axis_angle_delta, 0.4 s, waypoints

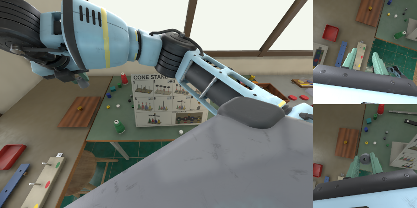R 567 45 1129, 50 -7 -86, -14 -99 0, 28. L 416 345 1124, 46 -22 -86, -43 -90 0, 42. Base. Head -30 50. Camera 152 -38 1364, 56 -32 -77, -50 -87 0

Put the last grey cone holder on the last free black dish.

right position: -3.1 -14.6 0.0; rotation: -0.09 0.05 0.99 5.4; gripper: 0.0
left position: 0.0 0.0 0.0; rotation: 0.89 0.34 0.30 0.1
base: 0.0 0.0 0.0
